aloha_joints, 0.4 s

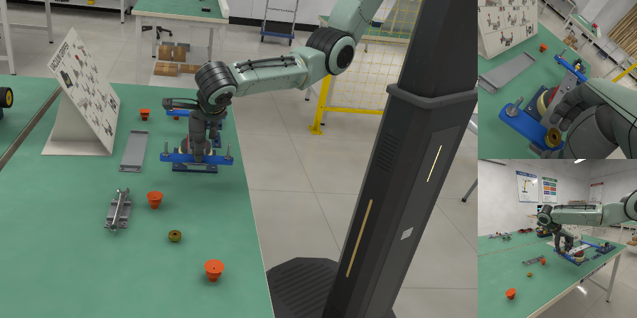R joints -94 25 65 -34 -109 116, 169 500 920, 3 -2 -100, 88 -47 3, 43, tips 20 25 149, 31 87 150, 8 87 150, -13 49 79. Torso joints 823. Base. Camera -645 1004 1432, 69 -54 -48, -56 -82 11
[-1.633, 0.436, 1.129, -0.598, -1.908, 2.017, 0.37, 0.020, 0.025, 0.149, 0.031, 0.087, 0.150, 0.008, 0.087, 0.150, -0.013, 0.049, 0.079, 0.823, 0.000, 0.000, 0.000]

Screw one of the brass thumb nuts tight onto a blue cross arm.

[-1.633, 0.432, 1.188, -0.610, -1.953, 1.983, 0.37, 0.020, 0.025, 0.149, 0.031, 0.087, 0.150, 0.008, 0.087, 0.150, -0.013, 0.049, 0.079, 0.823, 0.000, 0.000, 0.000]
